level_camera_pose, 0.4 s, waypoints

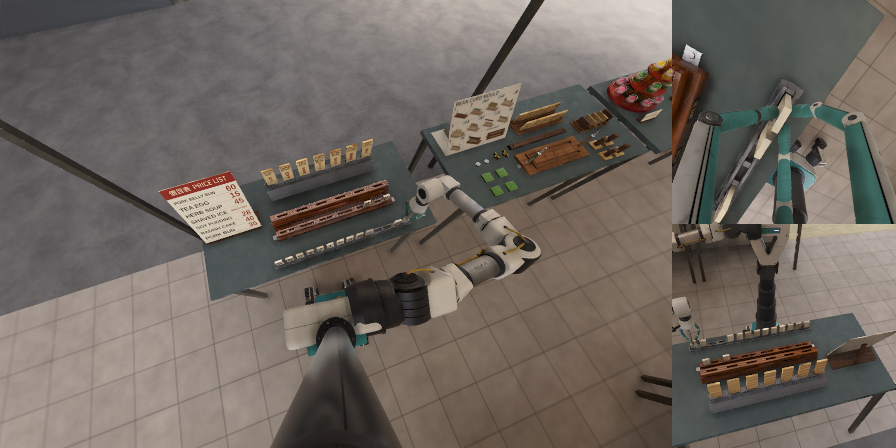R 373 1091 454, -1 100 1, 33 1 -94, 15, tips 0 -14 200, 12 6 200, -12 7 200. Base. Camera 1158, -1 93 36, 100 1 0
R593773363499600501533501406015t500500500i500500500m500500500 B500500500

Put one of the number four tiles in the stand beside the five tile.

R588759370500600500533500406000t500502499i497497499m502497499
